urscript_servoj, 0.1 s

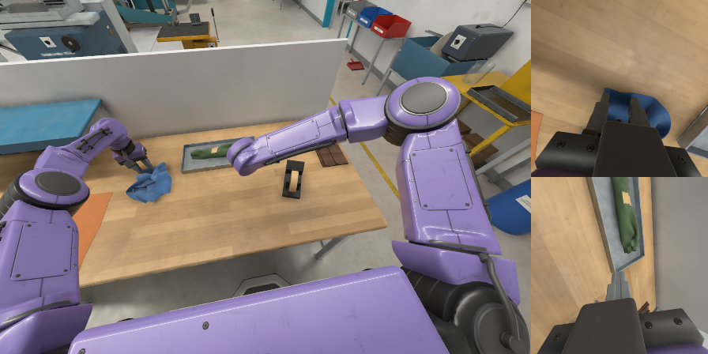R joints 114 18 60 108 -99 -76 33, 556 -15 138, 67 0 -74, 74 0 67, 0. L joints 96 25 29 32 -13 -76 27, 668 416 23, 6 1 -100, 23 -97 0, 34. Torso joints 757. Base. Head -10 55. Camera 122 -12 623, 56 -10 -82, -17 -98 0
servoj([1.9902, 0.3062, 1.0513, 1.8823, -1.7306, -1.3193, 0.5820]) # right
rq_move(255) # right
servoj([1.6709, 0.4347, 0.5112, 0.5599, -0.2293, -1.3256, 0.4696]) # left
rq_move(163) # left
set_torso([0.757])
set_base([0.000, 0.000, 0.0000])
set_head([-0.1735, 0.9604])

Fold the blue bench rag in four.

servoj([1.6523, 0.4287, 0.5140, 0.5412, -0.2264, -1.3187, 0.4617]) # left
set_base([0.000, 0.000, 0.0001])
